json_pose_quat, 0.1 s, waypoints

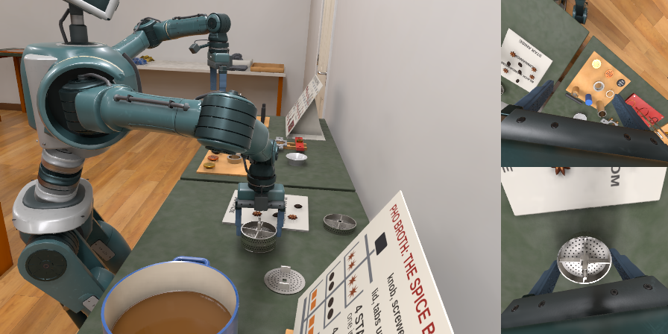R 413 -236 40, 0 -1 -100, 95 -32 1, 90. L 424 240 310, 0 0 -100, 0 100 0, 110. Base. Camera 100 -1020 531, 32 88 -36, 95 -32 4
{"right": {"position": [0.413, -0.236, 0.040], "rotation": [0.004, 0.812, 0.583, -0.002], "gripper": 0.090}, "left": {"position": [0.424, 0.240, 0.310], "rotation": [0.000, 0.000, 1.000, 0.000], "gripper": 0.110}, "base": [0.000, 0.000, 0.000]}

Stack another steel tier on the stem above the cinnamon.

{"right": {"rotation": [0.005, 0.812, 0.583, -0.001], "gripper": 0.103}}
